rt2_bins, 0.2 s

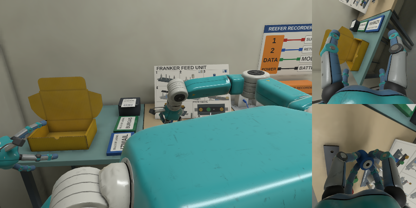R 530 -58 81, 46 -2 -89, 59 -74 32, 30, tips 0 -21 123, 23 0 123, 0 22 123, -20 0 122. L 373 426 182, 69 -62 -37, -71 -68 -19, 126, tips 0 73 123, 73 0 123, 0 -73 123, -73 0 123. Base. Camera -232 238 532, 88 -27 -40, -31 -95 -3

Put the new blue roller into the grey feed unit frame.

0 134 115 147 127 130 118 224 128 128 128 128 128 128 128 128 128 128 128 128 128 128 128 128 128 128 0 128 128 128 128 128 128 128 128 128 128 128 128 128 128 128
